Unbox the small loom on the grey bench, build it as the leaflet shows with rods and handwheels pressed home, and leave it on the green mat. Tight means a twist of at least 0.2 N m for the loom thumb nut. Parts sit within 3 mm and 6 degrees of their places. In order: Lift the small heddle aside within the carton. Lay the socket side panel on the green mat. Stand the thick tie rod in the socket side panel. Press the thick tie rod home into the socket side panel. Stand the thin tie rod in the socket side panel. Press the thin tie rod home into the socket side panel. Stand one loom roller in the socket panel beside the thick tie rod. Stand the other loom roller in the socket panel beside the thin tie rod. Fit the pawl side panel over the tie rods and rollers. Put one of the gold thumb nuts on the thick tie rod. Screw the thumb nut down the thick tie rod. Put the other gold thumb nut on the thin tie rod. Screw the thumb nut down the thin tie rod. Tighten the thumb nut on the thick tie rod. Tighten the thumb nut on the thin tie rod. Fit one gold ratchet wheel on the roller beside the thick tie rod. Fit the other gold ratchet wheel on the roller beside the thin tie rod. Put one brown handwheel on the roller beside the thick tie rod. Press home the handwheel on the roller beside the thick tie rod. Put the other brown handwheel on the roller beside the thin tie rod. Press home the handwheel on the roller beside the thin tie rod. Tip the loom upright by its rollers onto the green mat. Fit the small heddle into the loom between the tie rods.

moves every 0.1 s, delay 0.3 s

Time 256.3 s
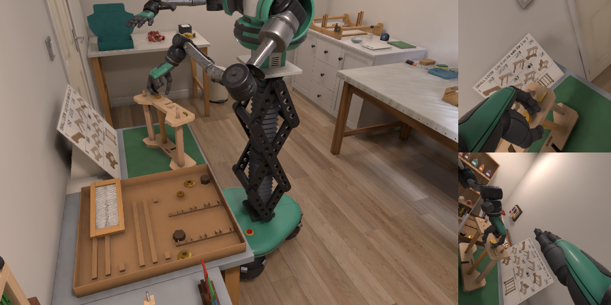C533 R405584620490588453484452414029t556604574i527643597m505653602r482645598l461621588e481559708 L429625559502600502594498534026t514472624i524433626m506430625r490457556l478458551e504594503

L501501497500522500500i500502499m499502499l500500501
L502501497501536500500t501492498i499504499m499504499r500500499l500500499e514488470
L501501498501548500500t501486496i499507498m499506498r500500497l500500497
L501501499501556500500t502482493i499509497m499509497l501500497
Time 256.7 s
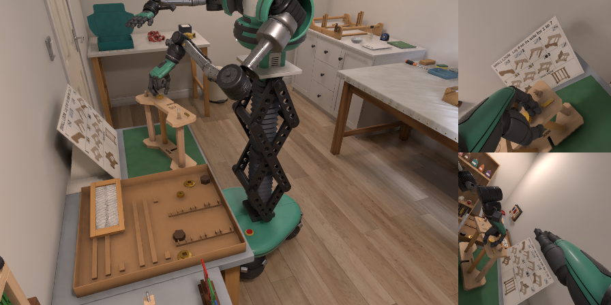C533 R405584620490588453484452414029t556604574i527643597m505653602r482645598l461621588e481559708 L429625559502600501590498543018t515469624i524438626m507435626r490460566l479461560e504594503

L501500500501558500500t499506502i501496501m500500501r500500502l500500501
L500499500502542501500t499512504i501492502r500500502l500500502
L499498500502521501500i501492503r500500502
Li500494502r500500501
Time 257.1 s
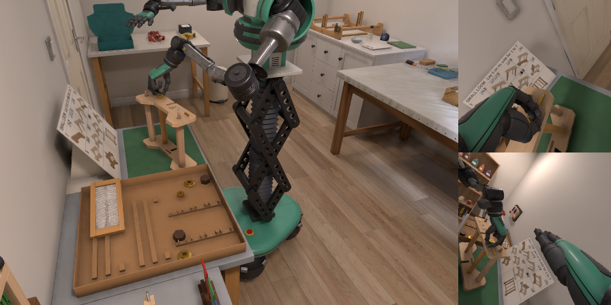C533 R405584620490588453484452413029t556604574i527643597m505653602r482645598l461621588e481559708 L429625559503600500598497479000t516455620i523445623m506443623r490460563l479461557e510587491

L500500500i500496501m500498501
Lm500499500
hold
Lt500501500
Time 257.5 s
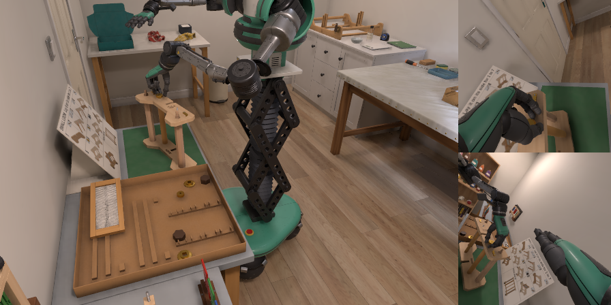C533 R405584620490588453484452413029t556604574i527643597m505653602r482645598l461621588e481559708 L429625559502600501588498452015t515468625i524437626m506438625r490460566l478461559e511585489

Lt500507500i501493500m500494500
Lt500509500i500489500m500490500
Li500489500m500490500
Li500492500m500495500
Lm500498500
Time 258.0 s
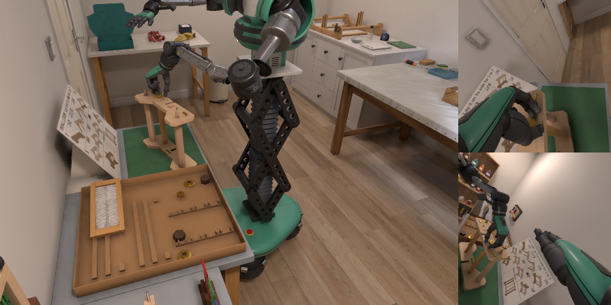C533 R405584620490588453484452413029t556604574i527643597m505653602r482645598l461621588e481559708 L429625559502600501588498452027t515473625i524431626m506432625r490460566l478461559e511585489

hold
Li500500499
Li500501500m501500500
Li500503500m500501500
Li500504500
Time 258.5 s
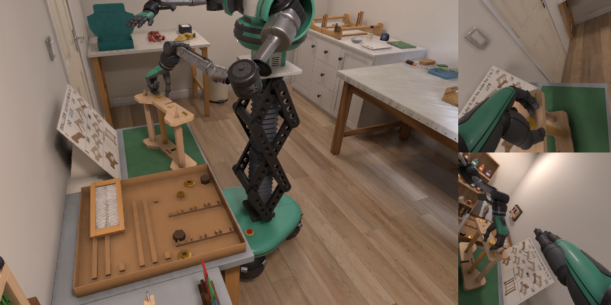C533 R405584620490588453484452413029t556604574i527643597m505653602r482645598l461621588e481559708 L429625559502600501588499452036t515477625i524424625m506427625r490460566l478461559e511585489

Li500504500
Li500503500m500501500
Rl500499500 Li500502500
Rt501498502i498494506m499497503 Li500502500
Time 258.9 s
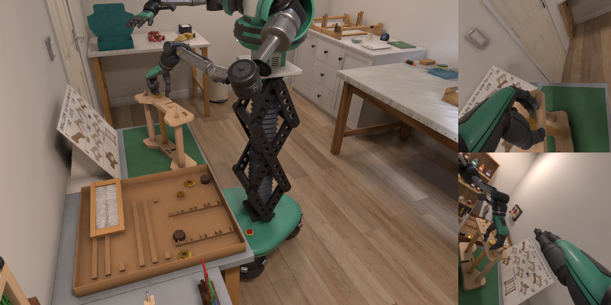C533 R405584620490588453484452413029t556604574i527643597m505653602r482645598l461621588e481559708 L429625559502600501588498452034t515477625i524428625m506428625r490460566l478461559e511585489

Rt501489508i492471523m499475517r501487511l499501498
Rt496475513i489439530m499423518r503442523l502475513
Rt485463510i494419519m501401480r506406497l511435505
Rt472457500i499437504m503426452r507417456l516425475
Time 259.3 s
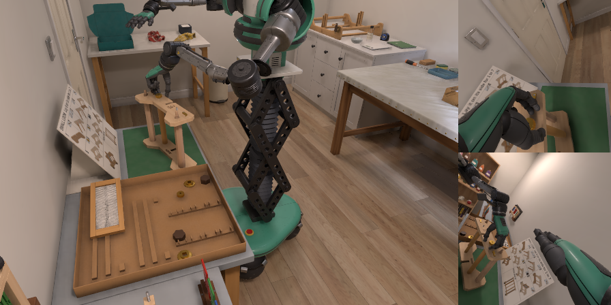C533 R405584620490588453484452413024t556601578i524634607m504645610r482641601l461618591e481559708 L429625559502600501588498452033t515477625i524430625m506429625r490460566l478461559e511585489

Rt474467495l511452457
Rt482478494l507487467 Li500499501
Rt492493496i500493498r500498492
Rt496496498i500498499m500500499r500501495l501500496 Lt500501500i500498500m500499500
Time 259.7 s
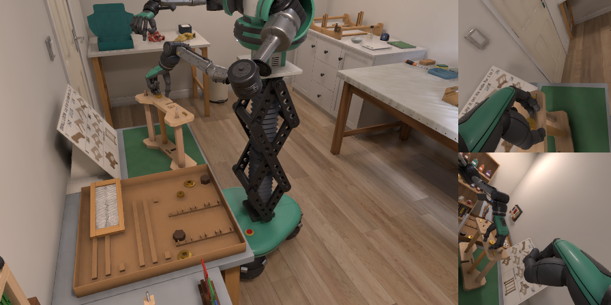C533 R405584620490588453484452413000t530554585i517552626m506544579r490540576l475539573e481559708 L429625559502600501588498452032t515477625i524430625m506429625r490460566l478461559e511585489

R503500492500501500500t498498499i500498500m500500499 L500492500t500502500i500496500m500498501
R507500482499502500500 L500481499500499501500
R512500469498504501500l500500499 L496470491500497503500i500498500m500499500
R515500460498506501500 L491468478501495505500
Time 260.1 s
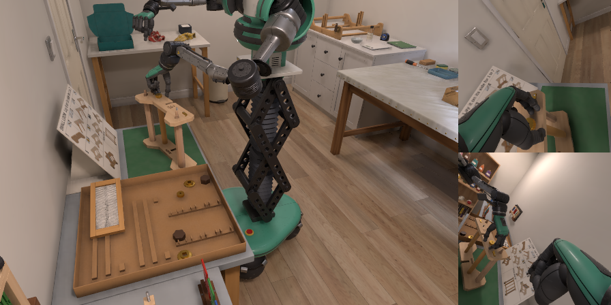C533 R405584619489588453484452414000t522545581i517547624m506544575r490540566l478539560e481559708 L429624559502600501588498452035t515478625i524428626m506428625r490460566l478461559e511585489

R518499452498508501500i500501500 L484471465502493508500i500501500
R520499449498509501500 L479479455502492510500
R521499447497509501500i499500500 L478485449502491511500e519490483
R521499447497508502500 L479488447502491511500
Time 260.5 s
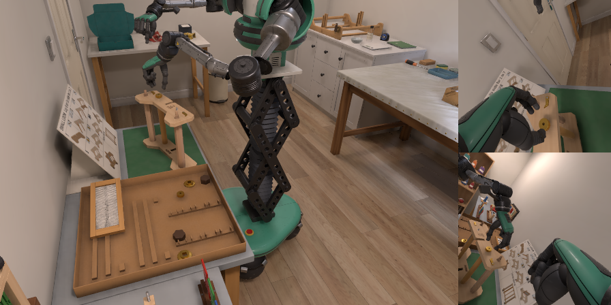C533 R410585604485587453478450416000t521544580i518547624m506544574r490541566l478539560e479561707 L425612551495600502591505458037t515479625i524427626m506427625r490460566l478461559e512581485

R520499447497508502500 L483489447502491511500
R520499448497509502500 L488490446502491511500
R520502448496509501500 L495492444502491511500
R519505449496509501500 L501495443502491511500
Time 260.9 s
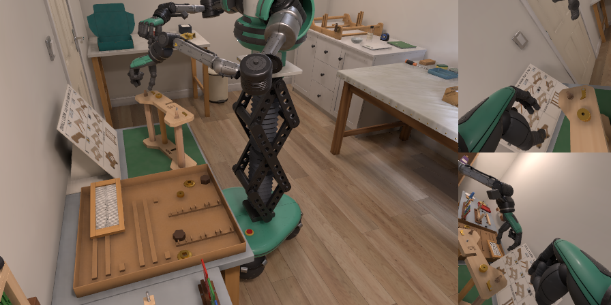C533 R418584583478585452469447421000t521544580i517548624m506544574r490541566l478539559e472569700 L416607530480598503593520470037t515479625i524428626m506427625r490460566l478461559e521578478

R518515452497509502500 L509498443502491511500
R516526458497510502500 L514501444502490511500
R514537466497510502500 L519508448502490508500
R511545473497509502500 L522515451502491503500
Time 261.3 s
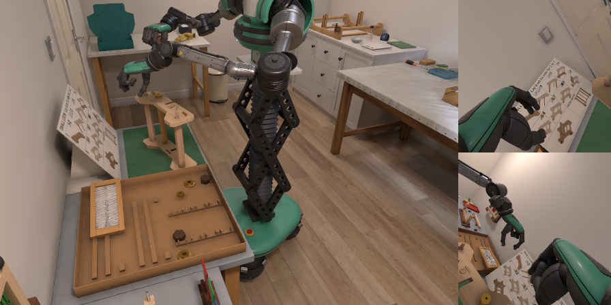C533 R426587562471582451461443428000t521544580i517548624m506544574r490541566l478539559e467589682 L415604507464593503592535483037t515479625i524428626m506427625r490460566l478461559e534575472

R508547480498508502500 L524524458502491497500
R506543484498507501500 L525532464502491492500
R504535490498505501500 L526540473502491489500
R502526495499503501500 L527544479501490488500
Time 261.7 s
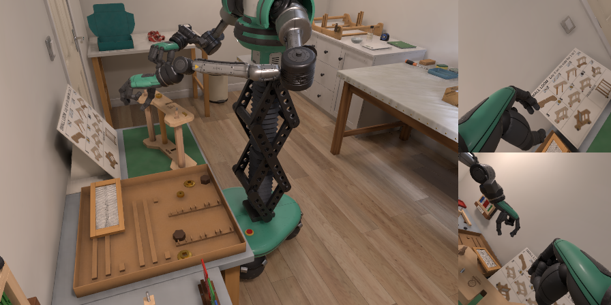C533 R430604550464580452453440435000t521544580i517547624m506544574r490541566l478539559e477606668 L424609487459591500591541496037t515479625i524428626m506427625r490460566l478461559e549569469

R500515499 L527547483501490488500
L527547484502491489500e506501501
L527547484502491489500e504502501
L527546483502490489500
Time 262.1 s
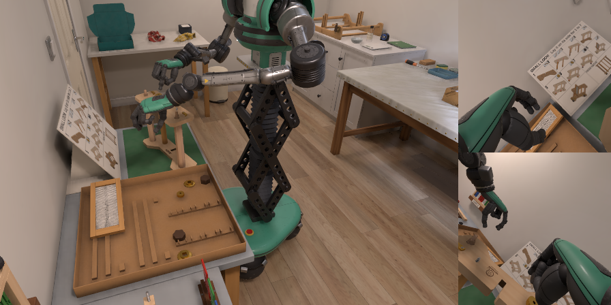C533 R431615547461579452451438439000t521544580i517547624m506543574r490541566l478539559e486612665 L435627477474596498596526509037t515479625i524428626m506427625r490460566l478461559e554569469

R500500500 L527548484501490489500
L527547484501491489500
L523546486501492490500
L517544489501494492500
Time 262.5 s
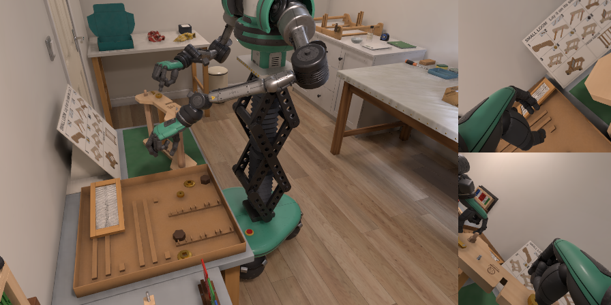C533 R431615547461579452451438439000t521544580i517547624m506543574r490541566l478539559e486612665 L447647470489599498597511523037t515479625i524428626m506427625r490460566l478461559e555570470

L510537494501496495500
L504528498
L500516500
hold
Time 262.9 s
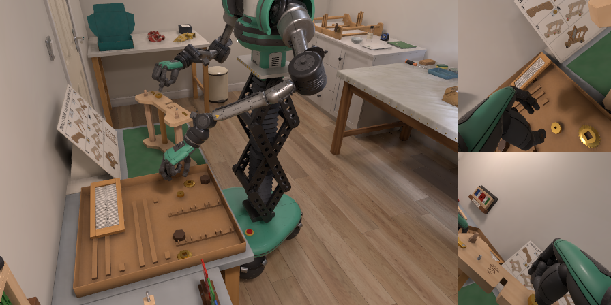C533 R431615547461579452451438438000t521544580i517547624m506544574r490541566l478539559e486612665 L455665466500600500595500531037t515479625i524428626m506427625r490460566l478461559e554577472

L500500500
hold
hold
hold
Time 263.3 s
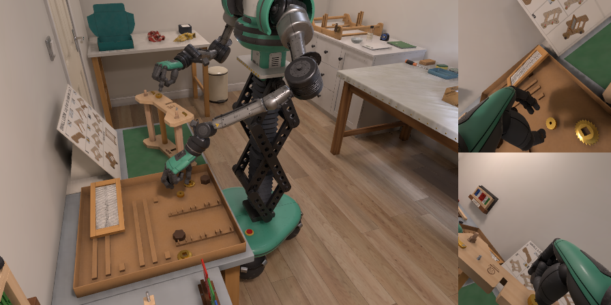C533 R431615547461579452451438438000t521544580i517547624m506544574r490541566l478539559e486612665 L455669466501600500595499532037t515479625i524428626m506427625r490460566l478461559e553579473

hold
L499499500
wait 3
L500509503499499500500
L500518505499499501500
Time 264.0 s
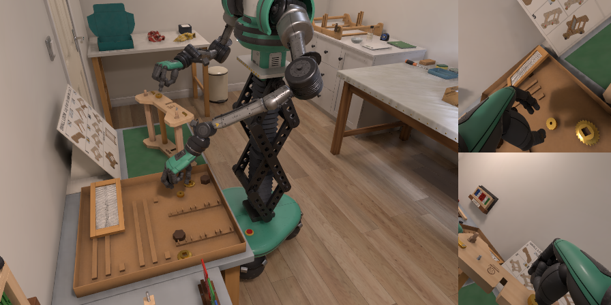C533 R431615547461579452451438438000t521544580i517547624m506543574r490541566l478539559e486612665 L455669466501600500595499532037t515479625i524428626m506427625r490460566l478461559e553579473

L501525504499499501500
L500525501
L501522500
L500515500
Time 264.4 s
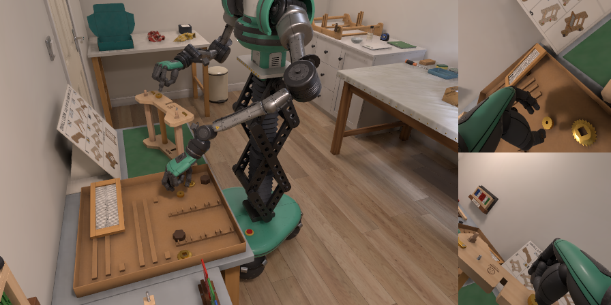C533 R431615547461579452451438438000t521544580i517547624m506543574r490541566l478539559e486612665 L455675467500600499595501533037t515479625i524428626m506427625r490460566l478461559e552583475

L500508500
hold
hold
hold
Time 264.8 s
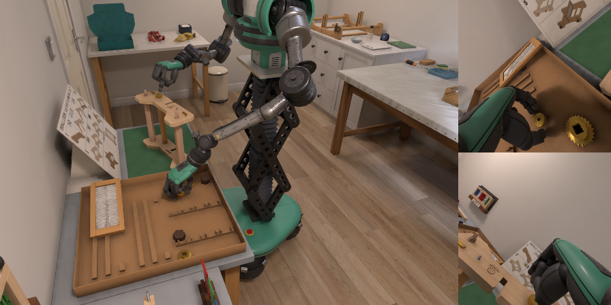C533 R431615547461579452451438438000t521544580i517547624m506544574r490541566l478539559e486612665 L455682467500600499594500533037t515479625i524428626m506427625r490460566l478461559e550588478

hold
L500501499
L500502499
L500502500
L500502500
L500503500
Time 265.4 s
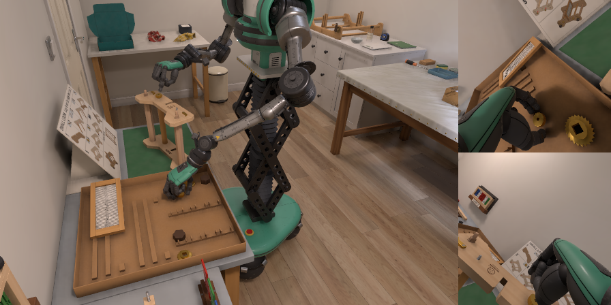C533 R431615547461579452451438438000t521544580i517547624m506543574r490541566l478539559e486612665 L455682467500600498594501533037t515479625i524428626m506427625r490460566l478461559e550588478

L500500500
hold
hold
hold
hold
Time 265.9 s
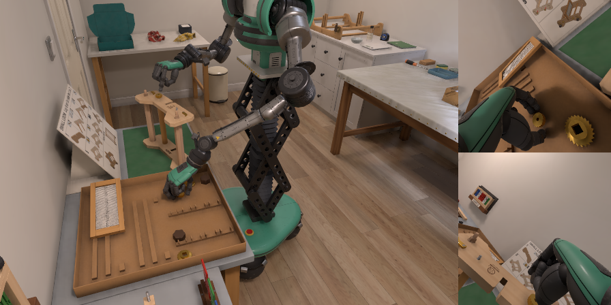C533 R431615547461579452451438438000t521544580i517547624m506544574r490541566l478539559e486612665 L455682467500600498594500533037t515479625i524428626m506427625r490460566l478461559e550588478

hold
L500499500
Lt500496500i500504500m500503500
Lt500494500i500507500m500505500
L500499500i500507500m500505500
Lt500495500i500507500m500505500
Lt500495500i500507500m500505500
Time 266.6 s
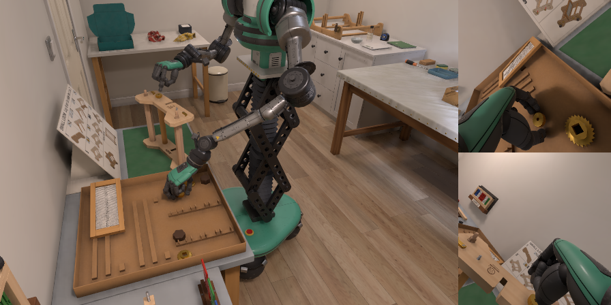C533 R431615547461579452451438438000t521544580i517547624m506544574r490541566l478539559e486612665 L455682467500600498594501533030t515476625i524431626m506430625r490460566l478461559e550588478

Lt500500499i500502499m500505500
Lt500500499m500505500
Lm500505500
Lm500505500
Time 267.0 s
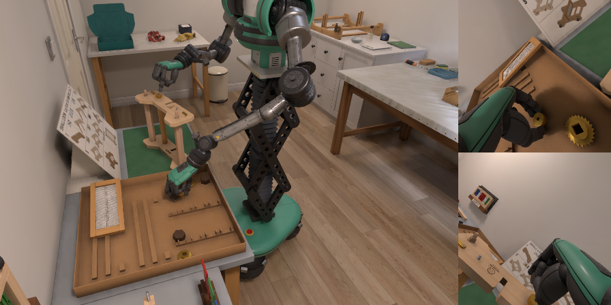C533 R431615547461579452451438438000t521544580i517547624m506544574r490541566l478539559e486612665 L455682467500600498594501533022t514474625i524437626m506436625r490460566l478461559e550588478

Lt501500500m500505500
Lt501495499i499502499m500501499
Lt501489498i499504499m500502498r500500498l501500498
Lt500488498i499504499m500503498r500500497
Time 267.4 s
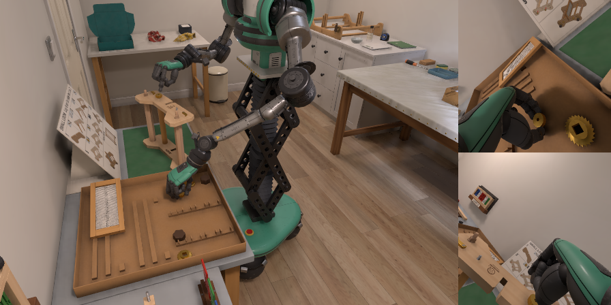C533 R431615547461579452451438438000t521544580i517547624m506543574r490541566l478539559e486612665 L455682467500600498594501533021t515475624i524437625m506441626r490460566l478461559e550588478

Lt500490498r500500497l501500497
Li499506499m500505498r500500497
Lr500500497l501500498
Lr500500497l500500498
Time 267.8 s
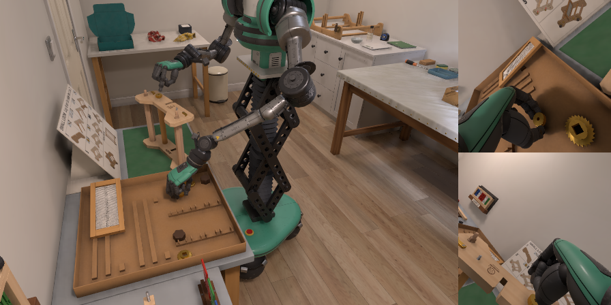C533 R431615547461579452451438438000t521544580i517547624m506543574r490541566l478539559e486612665 L455682467500600498594501533019t515473624i524436625m507441625r490460563l479461557e550588478

R500500500 L500498500
R501504501 L500490500m499504498r500499497l500500498
R501508501 L500479501
R501512502 L500465501500499500500r500499498l500499498
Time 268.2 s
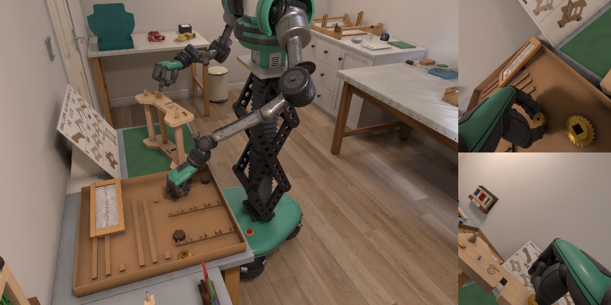C533 R431615547461579452451438438000t521544580i517547624m506543574r490541566l478539559e486612665 L455682467500600498594501533019t515473624i524437626m507441625r490460560l479461554e550588478

R501514502 L501455502500498500500
R502515502 L500448503500496500500t500490498r499499498
R501514501 L500445506500494499500t500488497i499507498m500505498l500499499
R500510500 L499443508500493499500t500487497r500499499
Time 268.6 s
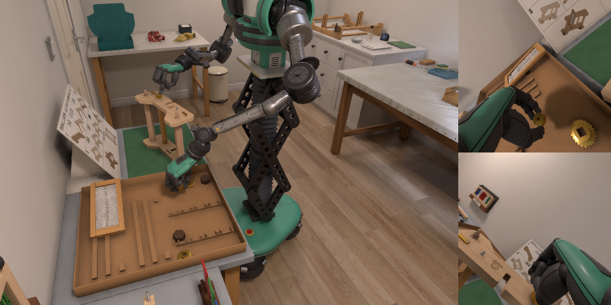C533 R432620548461579452451438438000t521544580i517547624m506544574r490541566l478539559e488612665 L455669467500600498594501534019t515473624i524437626m506441625r490459558l479460552e553581474

R500508500 L499443509500493499500t501486496i499508497r500498499l500499499
L499444510500493500500
L499444511500493500500
L499444513500493500500m500506498
